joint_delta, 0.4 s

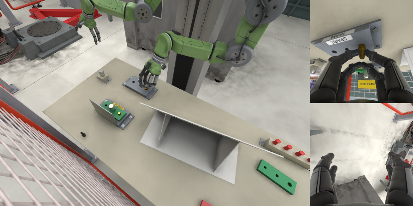R joints 53 -30 54 79 144 93 166, 306 -559 116, 13 -42 -90, 36 -83 43, 126, tips 18 -74 147, 18 74 147, -18 74 147, -18 -74 147. L joints -64 -40 26 106 -2 -88 -4, 298 7 58, 54 -7 -84, 13 99 0, 6, tips 18 12 146, 18 -10 145, -18 -5 146, -18 5 146. Torso joints 831. Base. Camera 633 427 643, -41 -41 -82, -72 69 1

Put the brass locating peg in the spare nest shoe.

Rt500500500i500500500m500500500r500500500 L501507491486491520499494t500486493i500518491m500523488r500477488
